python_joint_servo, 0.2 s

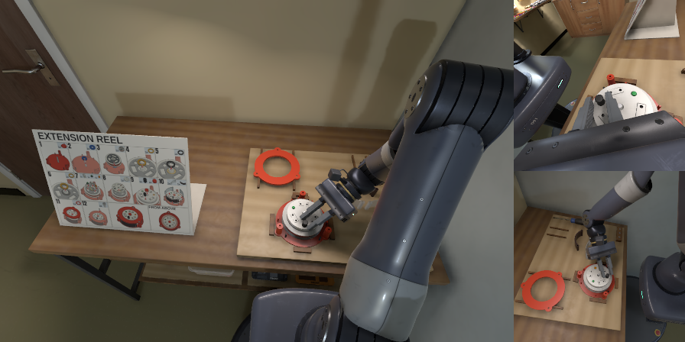R joints 17 47 102 34 80 -158, 345 41 889, -42 71 -57, 86 50 -1, 24. Torso joints 491. Base. Camera 17 159 1511, 62 5 -78, 7 -100 0
arm.servo_j([0.302, 0.814, 1.774, 0.594, 1.403, -2.765])
arm.gripper.move(0.024)
torso.move(0.491)
base.move(0.000, 0.000, 0.000)

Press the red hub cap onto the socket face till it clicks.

arm.servo_j([0.306, 0.791, 1.772, 0.589, 1.425, -2.753])
